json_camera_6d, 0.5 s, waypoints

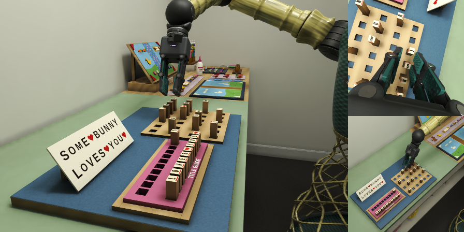R -10 -80 766, -13 98 -13, -96 -9 25, 26. Camera 1036, 1 -95 -30
{"arm": {"position": [-0.010, -0.080, 0.766], "rotation": [-0.239, -0.158, -0.958, -0.963, -0.089, 0.255], "gripper": 0.026}}

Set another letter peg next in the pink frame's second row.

{"arm": {"position": [-0.012, -0.073, 0.804], "rotation": [-0.241, -0.151, -0.959, -0.963, -0.087, 0.255], "gripper": 0.026}}
